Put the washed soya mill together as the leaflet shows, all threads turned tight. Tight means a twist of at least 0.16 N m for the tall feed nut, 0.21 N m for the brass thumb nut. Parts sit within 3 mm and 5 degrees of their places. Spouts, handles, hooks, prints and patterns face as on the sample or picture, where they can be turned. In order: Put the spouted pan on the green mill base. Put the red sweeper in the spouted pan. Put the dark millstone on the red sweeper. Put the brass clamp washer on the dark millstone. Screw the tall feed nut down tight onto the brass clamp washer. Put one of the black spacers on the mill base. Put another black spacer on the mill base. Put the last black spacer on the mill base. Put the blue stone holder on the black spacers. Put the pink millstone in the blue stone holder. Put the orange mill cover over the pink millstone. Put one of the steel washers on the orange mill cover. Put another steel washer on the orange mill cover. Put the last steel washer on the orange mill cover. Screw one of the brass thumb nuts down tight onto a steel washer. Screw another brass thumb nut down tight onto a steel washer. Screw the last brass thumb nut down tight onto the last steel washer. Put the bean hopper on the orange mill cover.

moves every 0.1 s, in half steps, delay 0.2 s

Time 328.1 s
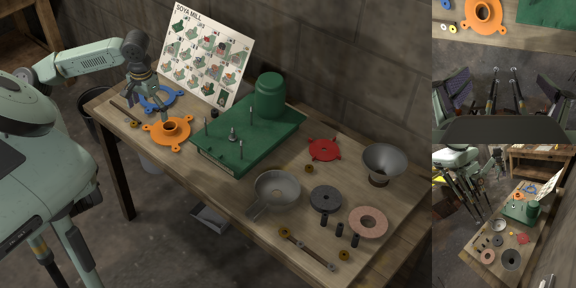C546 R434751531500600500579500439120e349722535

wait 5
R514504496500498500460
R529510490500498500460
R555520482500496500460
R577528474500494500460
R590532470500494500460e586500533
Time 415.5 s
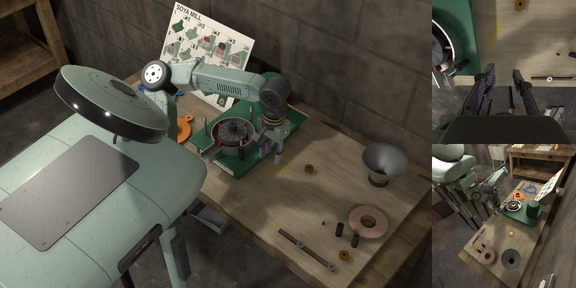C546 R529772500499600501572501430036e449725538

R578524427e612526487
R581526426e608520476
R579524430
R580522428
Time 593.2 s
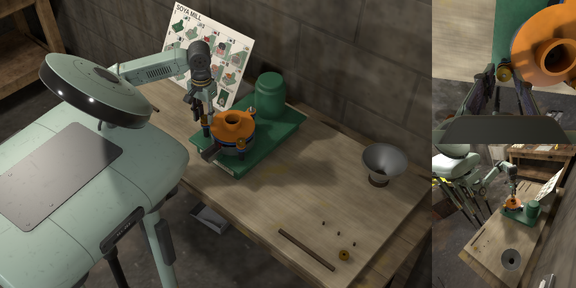C546 R475775551499600499581500442036e389737537

R502486501
R502468501
R507450495500498500500
R515442484500492500500
R535462462502482501500
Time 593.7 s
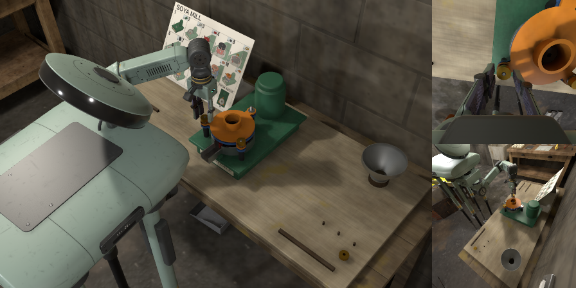C546 R475772551500600499581500442036e390735537

R554486441502472501508e537448499
R565504427500464500500e544450502
R570510421498460499500e558472517
R572512419498460499500e572492531
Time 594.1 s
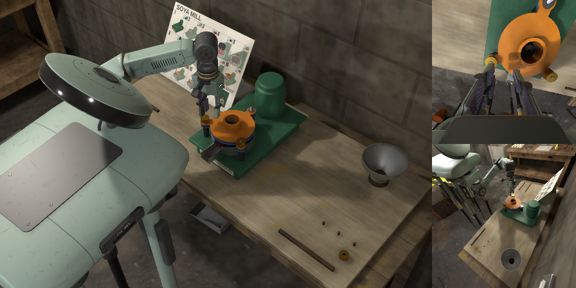C546 R482763543499600500588501453037e396726537

R573514420500460500500e586508543
R574514419500460500500e591506539
R573518417498460499500e599506532
R573520417498458499500e607512529
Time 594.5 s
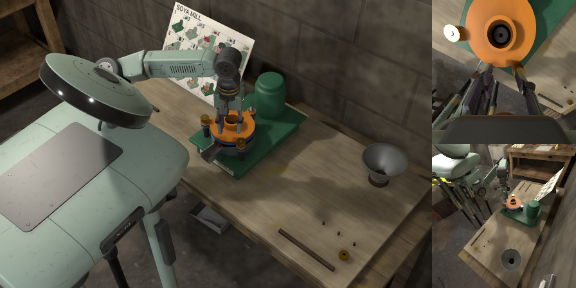C546 R498766525499600500598501482044e412722543

R574522419500458497500e611512521
R573524420500460497500e618522515
R572526419498460499500e620522506
R571528423498460499500e616520495
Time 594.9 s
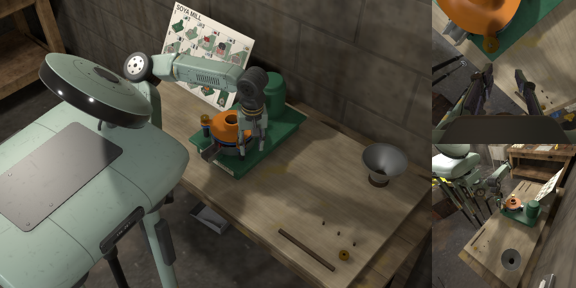C546 R514770507499600500599501512044e435723548

R572528422500460500500e612510484
R571528423500462500500e608514476
R572530422500460497500e606516469
R572532422500460497500e604526465
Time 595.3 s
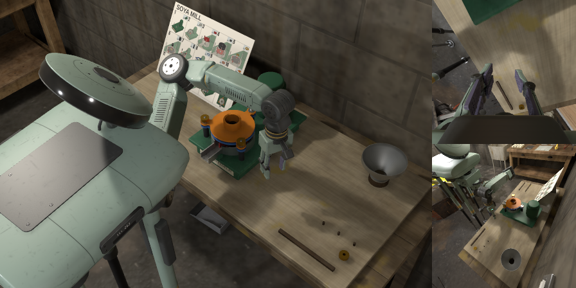C546 R530776490499600500591501541044e462727547

R570532421500460497500e600518454
R572532422500460500500e589504445
R571528423498462499500
R572530422500460497500e582516438
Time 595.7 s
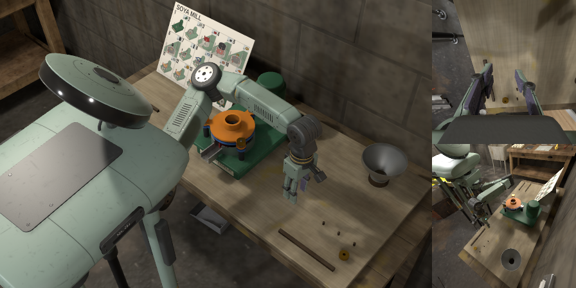C546 R546782472499600500574501567044e485730538

R574530423500460497500e584534436
R572530425500462497500e576528430
R569532425501462498500
R562532434500466497500
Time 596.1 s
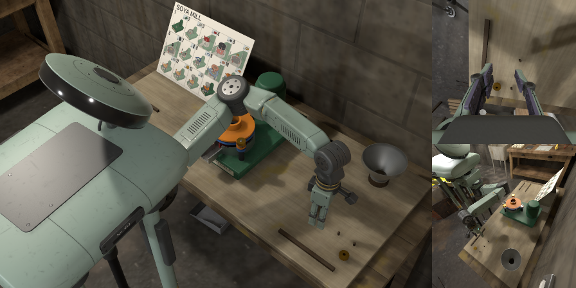C546 R561789454499600500551501586044e504734524

R551532448500472497500
R531534471500482497500
R513532490
R504520501
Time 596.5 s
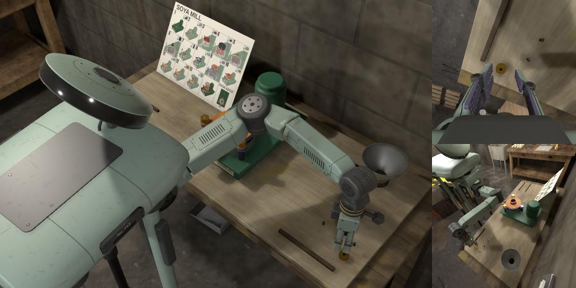C546 R574796440500600500528500596044e516737509

hold
hold
R500508500
R498518499500498500500
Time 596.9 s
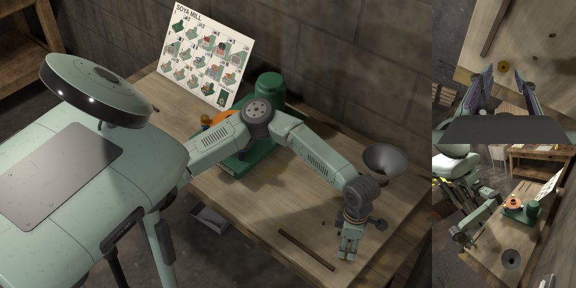C546 R576800438500600500525500597044e517739507

R498532499
R497540500
R500536500
R500522500500500500460
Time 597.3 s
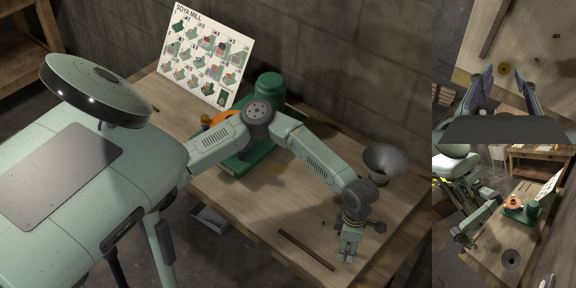C546 R576804438500600500525500597044e518741508

R500512500500500500460
R500506500500500500460
R500502500500500500461
hold
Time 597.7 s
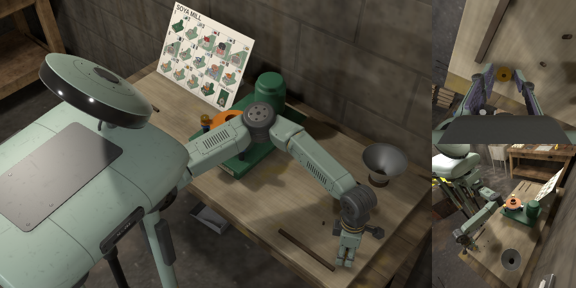C546 R576810438500600500524500597039e518743508

hold
hold
hold
R499486504500498500500
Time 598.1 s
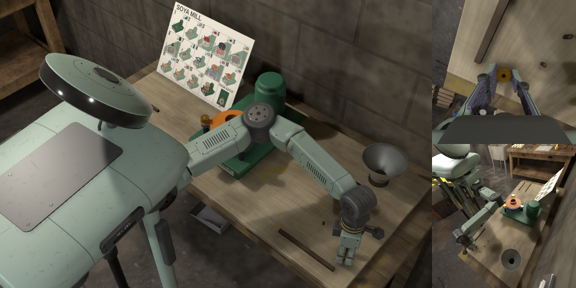C546 R576810438500600500524500597027e518743508

R494474513500492500500
R483468535500474500500
R471468559499456502500
R462468577499444502500
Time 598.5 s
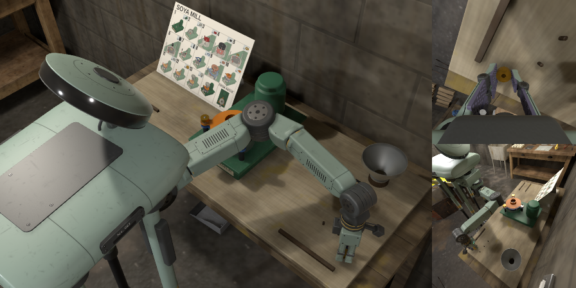C546 R575807439501600500522500598027e517742509

R456466588500436500500
R455466592502434501500e432472566
R455468589500434503500e435496566
R455468592500432503500e429496564
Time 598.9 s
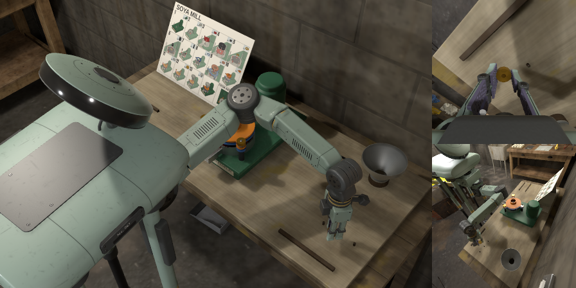C546 R567800455501600500481501598027e506735522

R457468591499434502500e427490554
R457468591502434501500e429502551
R455468592502434501500e424500547
R455468592500432503500e419486538
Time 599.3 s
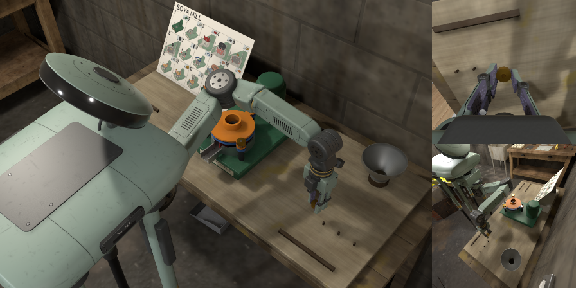C546 R558793475501600499436501577027e490733536

R454466594499432502500
R454466591502434501500e421492529
R455468589502434501500e428506527
R457468591502434501500e425498520
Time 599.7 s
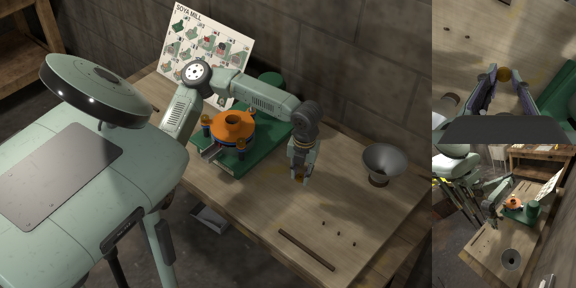C546 R548786496501600500406501535027e472731545

R457468591499434502500
R457468591499434502500
R455468592502432501500
R457466591502434501500
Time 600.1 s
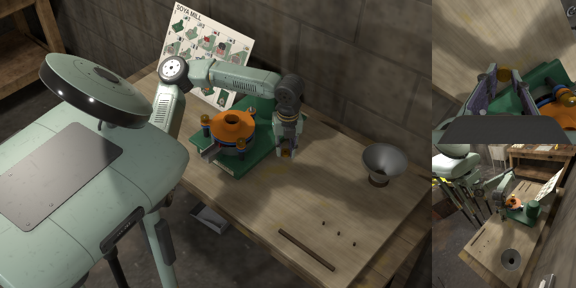C546 R538778515500600500401500485027e455730550

R458466589502436501500
R457468591502434501500e446482491
R455468592502434501500
R455468592500434500500
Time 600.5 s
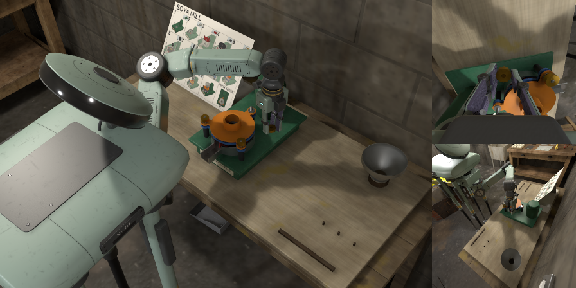C546 R528771536500600500421500438027e439724549

R458472582500440500500
R466490565502452501500
R478510547502466501500
R489524527502480501500
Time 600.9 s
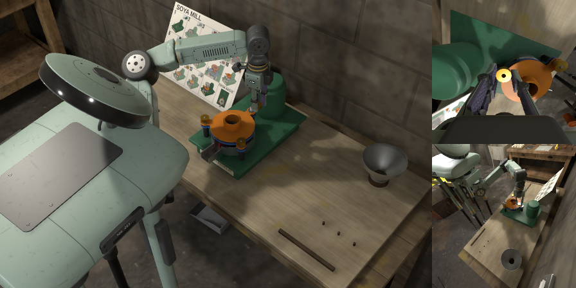C546 R518764556500600499461499408027e430720546

R497528508
R500520500
R500506500500500500500
hold
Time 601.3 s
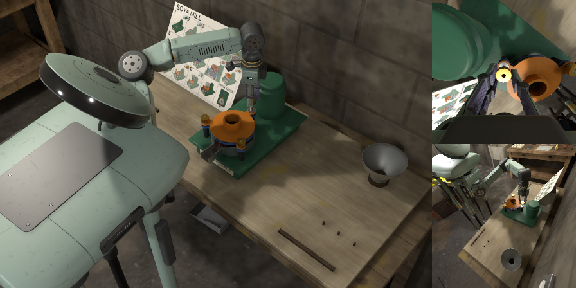C546 R515768562499600500477500403027e427721546

hold
hold
R500502500
R498506499
R498510499
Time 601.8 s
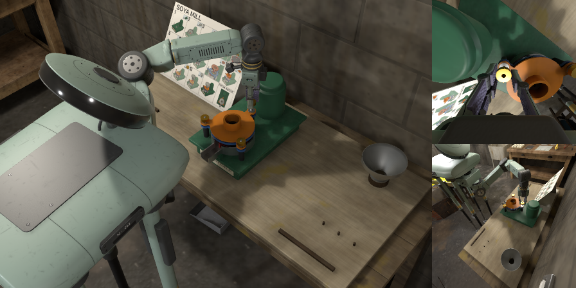C546 R515769562499600500477500403027e427721546

R500510500
R500510500
R498510499
R500512500
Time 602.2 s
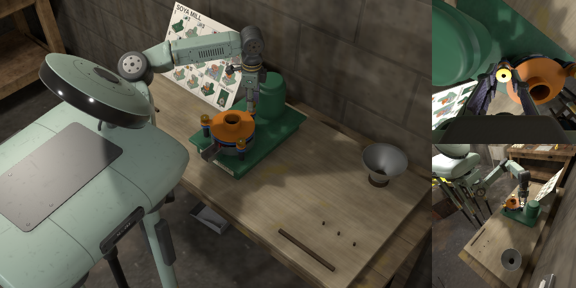C546 R515771562499600500477500403027e427722546

R500510500
R500506500
hold
hold
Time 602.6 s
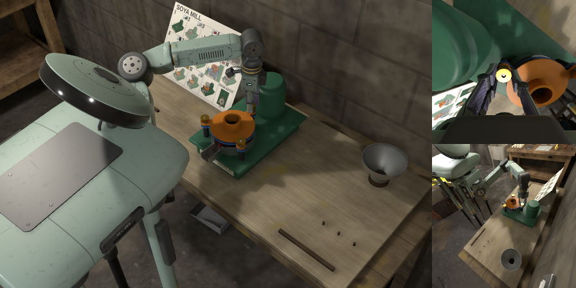C546 R514774562499600500477500403027e427722547

R500502500500548497500
R500502500498598499500e498540519
R500502500500616500500
R500502500500616500500
R501502498498618499500
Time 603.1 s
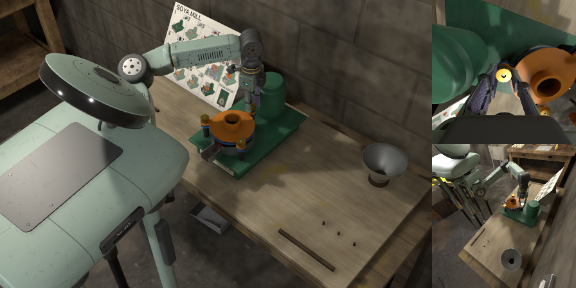C546 R514774562500600500444500417027e426726549

R501502498498620499500
R500502497500618500500
R500502497500616500500e502510504
R500502497497616500500
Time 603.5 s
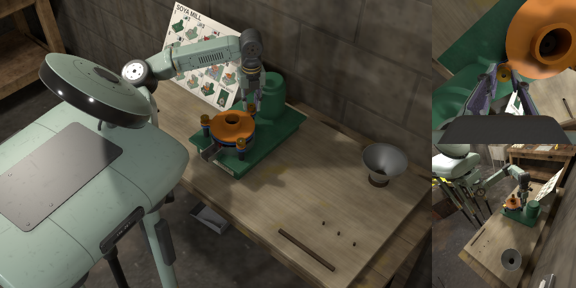C546 R515774562500600500400500492027e427734552

R498502499497618500500e498498499
R498502499499618502500
R497502498499618502500e500492497
R497502498499616502500
